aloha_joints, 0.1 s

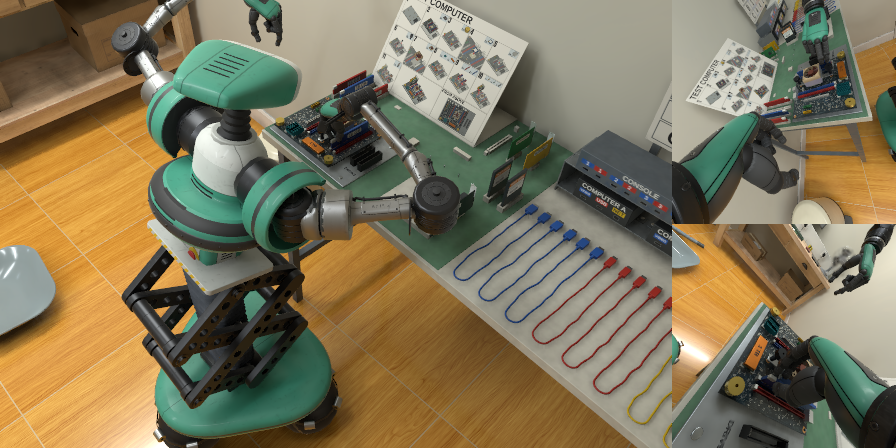R joints 113 47 -82 128 97 -55 -8, 411 19 918, 18 7 -98, 4 100 8, 10, tips 15 33 125, 24 58 126, 7 59 125, -10 43 56, -22 42 51. L joints 1 97 43 98 127 -88 -41, 457 366 1024, 0 0 -100, -49 87 0, 28, tips 15 -17 124, 15 -77 126, 7 -43 74, -10 -40 66, -21 -39 59. Torso joints 126. Base. Camera -412 -952 1964, 43 51 -74, 76 -65 -1
[0.017, 1.686, 0.746, 1.716, 2.220, -1.541, -0.712, 0.29, 0.015, -0.017, 0.124, 0.015, -0.077, 0.126, 0.007, -0.043, 0.074, -0.010, -0.040, 0.066, -0.021, -0.039, 0.059, 1.976, 0.828, -1.431, 2.232, 1.684, -0.958, -0.139, 0.10, 0.015, 0.033, 0.125, 0.024, 0.058, 0.126, 0.007, 0.059, 0.125, -0.010, 0.043, 0.056, -0.022, 0.042, 0.051, 0.126, 0.000, 0.000, 0.000]

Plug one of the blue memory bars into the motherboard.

[0.017, 1.687, 0.746, 1.717, 2.220, -1.540, -0.711, 0.30, 0.015, -0.016, 0.124, 0.015, -0.077, 0.126, 0.007, -0.043, 0.074, -0.010, -0.040, 0.066, -0.022, -0.039, 0.059, 1.958, 0.859, -1.399, 2.215, 1.761, -0.964, -0.204, 0.06, 0.015, 0.036, 0.125, 0.024, 0.058, 0.126, 0.007, 0.056, 0.125, -0.010, 0.042, 0.061, -0.022, 0.040, 0.055, 0.126, 0.000, 0.000, 0.000]
